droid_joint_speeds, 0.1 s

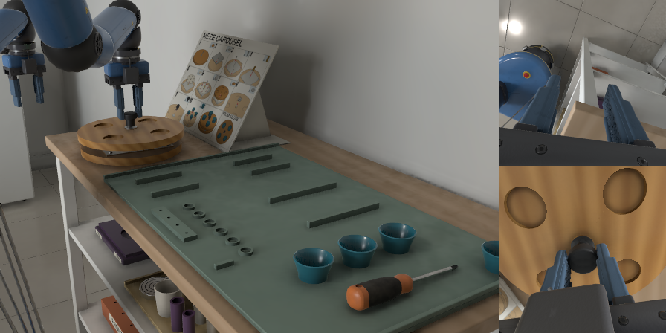R joints -38 28 73 0 -100 149, 489 107 94, 0 0 -100, -93 36 0, 32. L joints 36 10 96 0 -107 -131, 416 457 82, 0 0 -100, 100 -9 0, 50. Torso joints 818. Base. Camera -294 -987 429, 70 63 -34, 67 -74 0

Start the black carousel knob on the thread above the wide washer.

[0.00, -0.01, 0.01, 0.00, 0.00, 0.40, 0.50, 0.00, -0.01, 0.01, 0.00, 0.00, 0.00, 0.47, 0.000, 0.000, 0.000, 0.00]
